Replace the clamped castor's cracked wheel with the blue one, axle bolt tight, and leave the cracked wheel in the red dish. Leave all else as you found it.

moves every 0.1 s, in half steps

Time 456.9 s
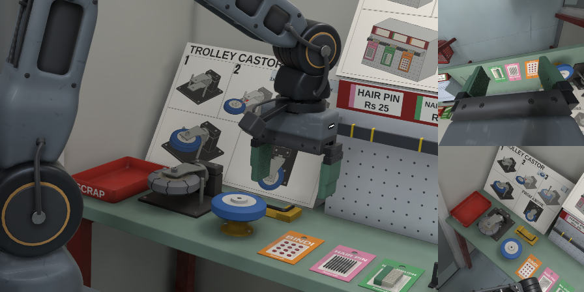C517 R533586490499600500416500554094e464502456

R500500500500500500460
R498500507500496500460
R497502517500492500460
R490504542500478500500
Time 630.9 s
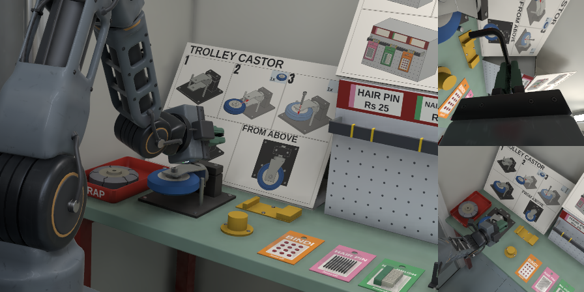C517 R508592572560526575478415547006e462511486

R522484509443468474500
R521490508444464473500
R520494509444462473500
R520498509445460475500
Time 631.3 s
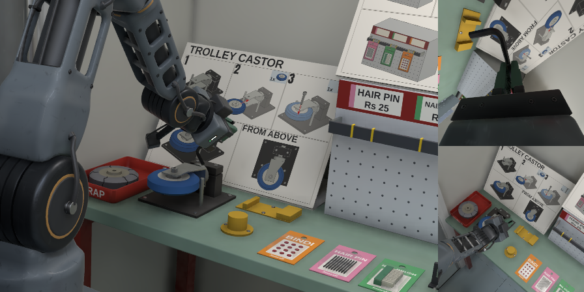C517 R512590574548547574449446567006e464508480

R520502509448458475500
R518508508450456476500
R518512508451454478500
R517514506452452479500
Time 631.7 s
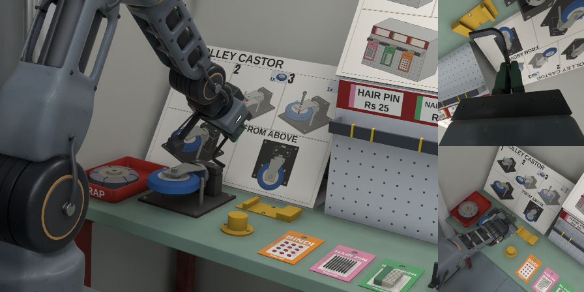C517 R516591576535566567422481559006e467509481

R518518505454450480500
R515522505454448483500
R515524505455446485500
R515526505458444488500
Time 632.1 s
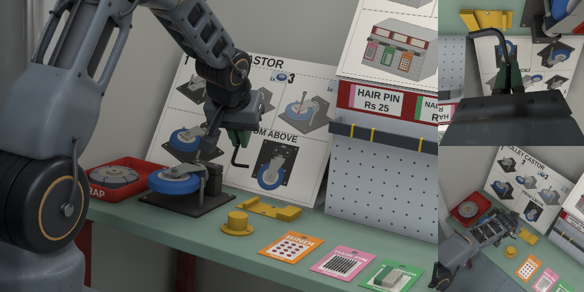C517 R519595577522582553404508527006e472513486

R515530505459444489500
R517534503461444490500
R517536503462440492500
R517538503463440496500
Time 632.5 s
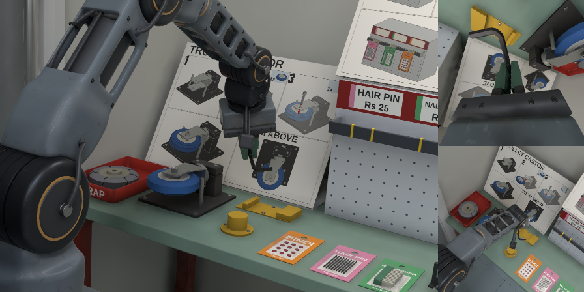C517 R523602577509594534403516482006e478521494

R517540503465440498500
R517542503465438501500
R517542503466438502500
R518544502467438503500
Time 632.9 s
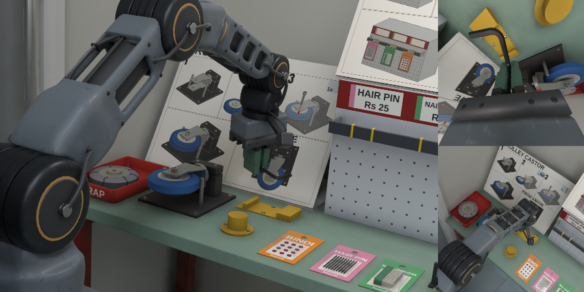C517 R527610578499599510421505438006e485535505

R518546502472444505500
R513550502479456504500
R507552502487472504500
R504538502494486500500
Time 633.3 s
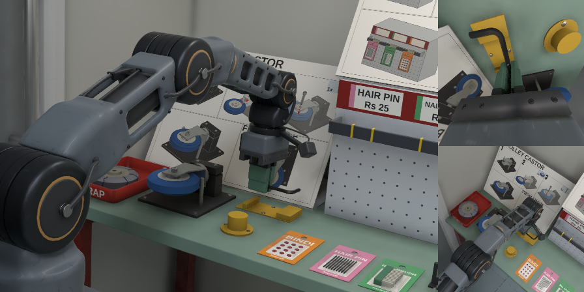C517 R529621579495600493445491417006e489551512

R503522500
R500508500
hold
hold
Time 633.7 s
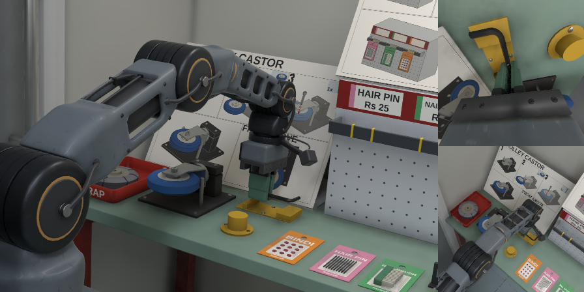C517 R530624579496600492447491416006e489552512

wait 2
R500502500
R501508501504500499500
R501518501509500495500
R501522501513500493500
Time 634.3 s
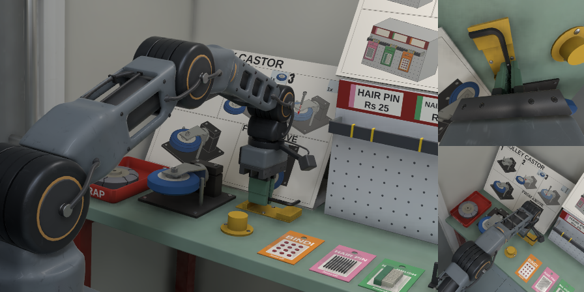C517 R530627579498600496447496415006e489551512

R501520501510500493500
R500518500507500496500
R500512500
R500506500501500499515
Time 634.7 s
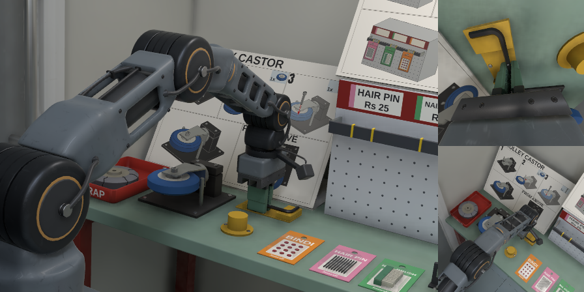C517 R530630579500600501447501415006e489549511

hold
hold
hold
hold
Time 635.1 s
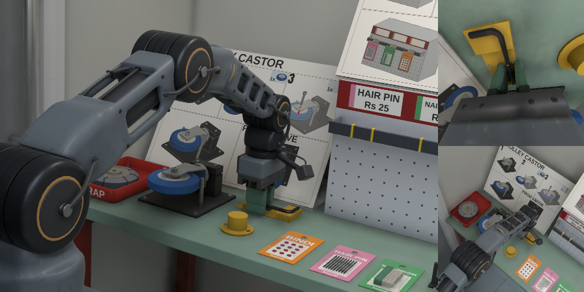C517 R530630579501600501447501415021e489549511

hold
R500498500
R500494500
R500488500
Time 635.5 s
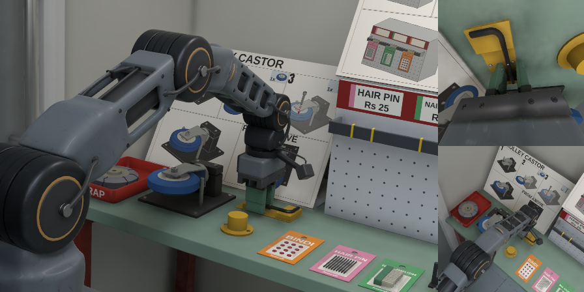C517 R530629579501600501447501415021e489548511

R500472500
R500454500500500500540
R497436494500500500540
R490424487500500500540
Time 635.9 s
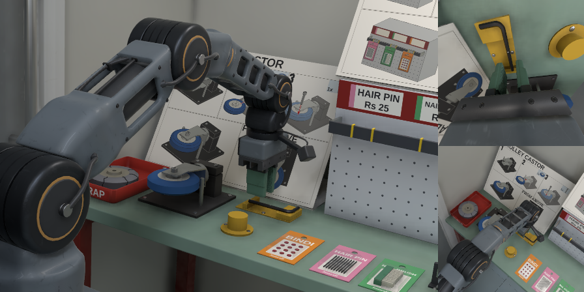C517 R530621579501600501447501415021e487544509

R482420473500500500540
R474422458500500500540
R470430451500500500540
R470440454499500501540
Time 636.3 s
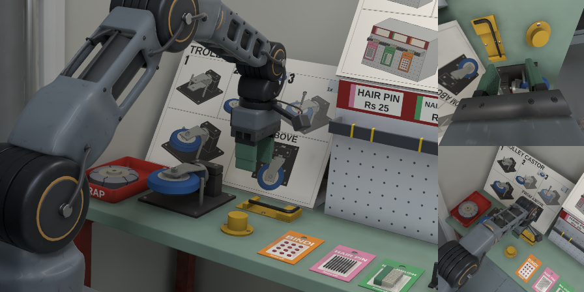C517 R524603570501600502447502415055e482529501

R480458467499500501540
R489478483499500501534
R496492493
hold
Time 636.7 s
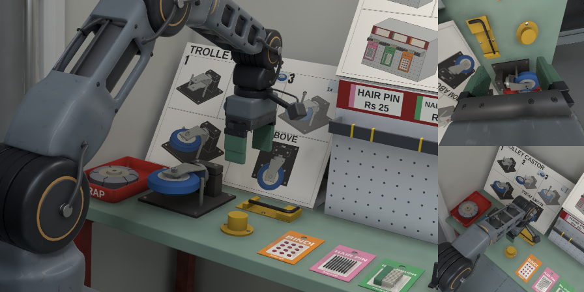C517 R522599566500600501447501415091e480523497

hold
hold
hold
hold
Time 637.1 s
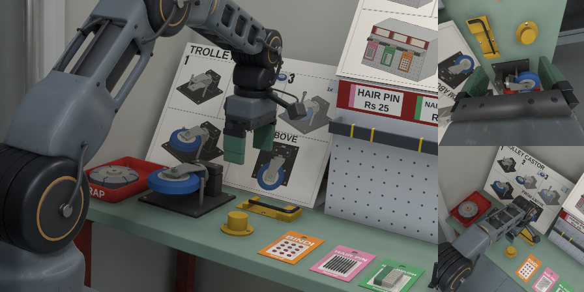C517 R522599566500600501447501415094e480523497

hold
hold
hold
hold
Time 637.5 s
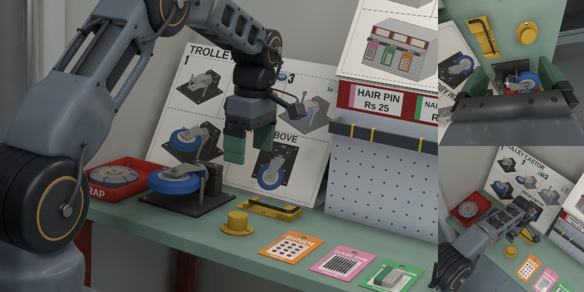C517 R522599566500600501447501415094e480523497

done
